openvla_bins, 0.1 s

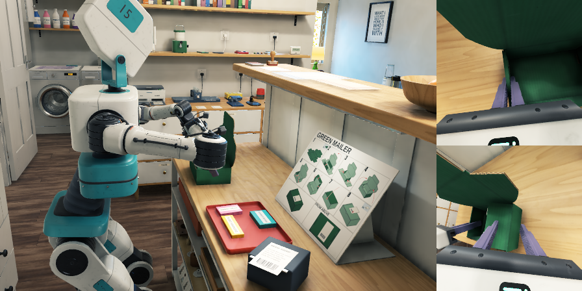R -18 82 1494, 24 54 81, 14 80 -58, 61. L -64 65 1719, 35 87 35, 19 30 -93, 9. Base. Camera 1400, 3 -96 -29

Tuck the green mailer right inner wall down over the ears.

127 127 131 120 128 126 123 128 128 128 127 128 128 0 128 128 128
